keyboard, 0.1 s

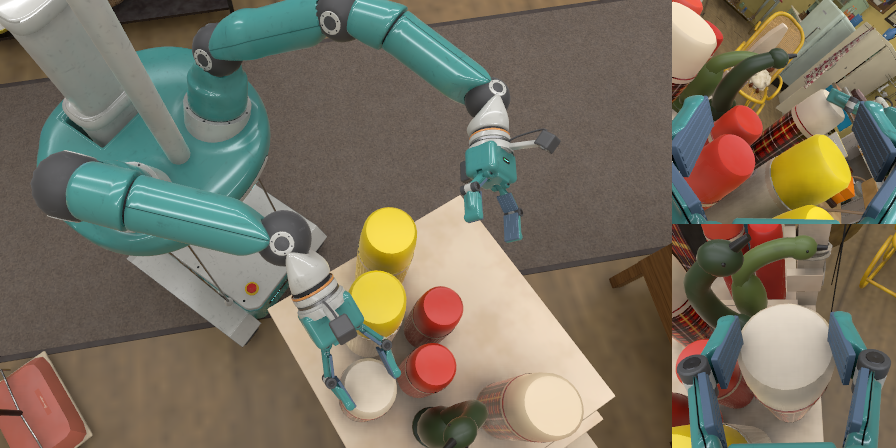R 39 738 56, 48 47 -74, -83 0 -55, 63. L 228 723 271, -6 0 -100, -72 -69 4, 96. Camera 1094, -1 93 37, 100 1 0

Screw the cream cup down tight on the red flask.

R> e1 x1
